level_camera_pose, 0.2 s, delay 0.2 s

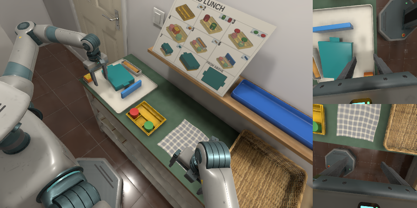R 185 636 129, 0 100 0, 72 0 -69, 128. L -266 726 695, 3 100 -1, -64 1 -77, 67. Base. Camera 825, 9 80 60, 99 -11 0
R546659282500600500572500431128 L434681424503600499436501423067 B500500500

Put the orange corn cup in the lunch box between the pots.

L412682443500600500434500425067
